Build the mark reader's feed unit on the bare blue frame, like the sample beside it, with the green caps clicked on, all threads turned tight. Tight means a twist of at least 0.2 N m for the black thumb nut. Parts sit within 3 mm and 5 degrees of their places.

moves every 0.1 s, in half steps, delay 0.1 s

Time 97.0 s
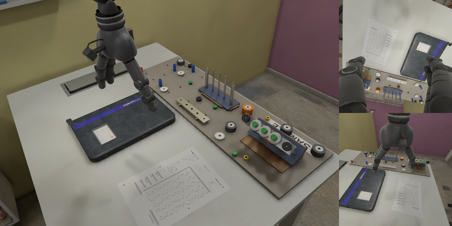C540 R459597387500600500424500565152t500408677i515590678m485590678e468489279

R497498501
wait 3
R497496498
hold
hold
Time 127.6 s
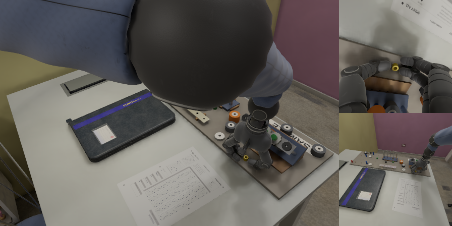C540 R546672388496599514423489562019t500478658i515520660m485520660e499522302

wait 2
Rt500505501i500495500m500495500
Re507492514
Ri500495500m500495500
Rt500504500i500495500m500494500
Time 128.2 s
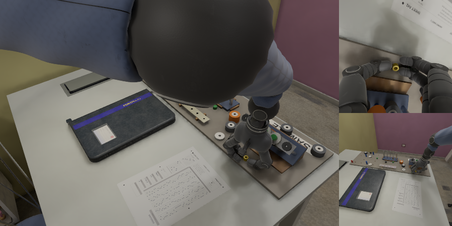C540 R546672388496599514423489562011t500482659i515516660m485516660e499521303

Rt500503500i500495500m500495500
Rt500499500i500495500m500500499
Ri500495500
Rt500501499i500500499m500498499
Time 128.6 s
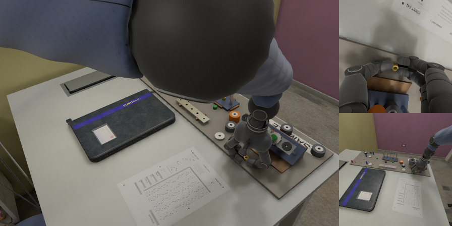C540 R546672388496599514423489562007t500483659i515511660m485515661e499521303

Rt500503499i500499499m500496499
hold
R496490498t500503499e503490508
R497476496e498488499
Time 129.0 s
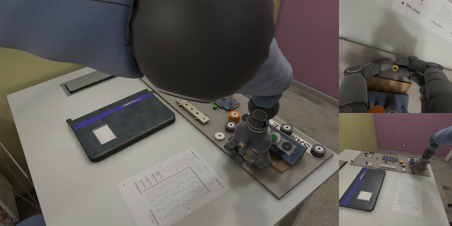C540 R546672388496599514423489562006t500483659i515510659m485514660e499521303

R490468493m500496499e494492489
R477468492
R474458494502498501500
R485436508502496501500
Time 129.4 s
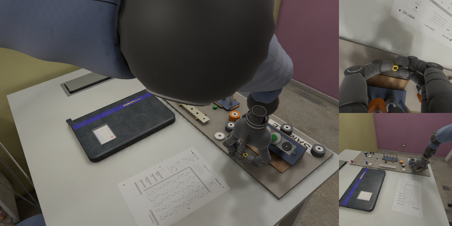C540 R543666386496599514423489562006t500483659i515509659m485514661e496519297

R494418517500494500500
R494406526500492500500e497496492
R494406537499486502500e502498505
R492414554499480502500e516502527
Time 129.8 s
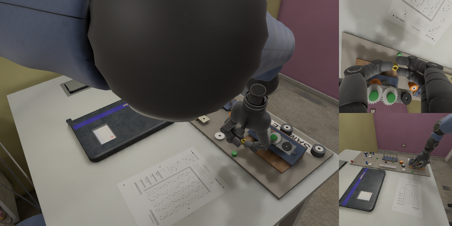C540 R542647391496599515419488558006t500483659i515509659m485514661e494518293

R490434573497474501500
R489454590498470499500
R486472600500466500500
R486486601499464502500
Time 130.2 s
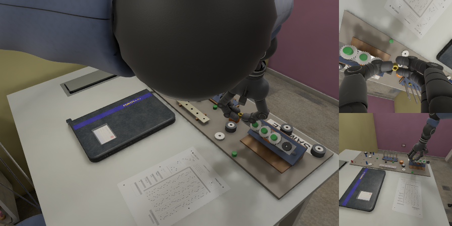C540 R540635407494599513409489540006t500483659i515509659m485514661e500517306

R486490601500464500500
R485492603500464500500
R485494599500464500500
R486496601501462498500
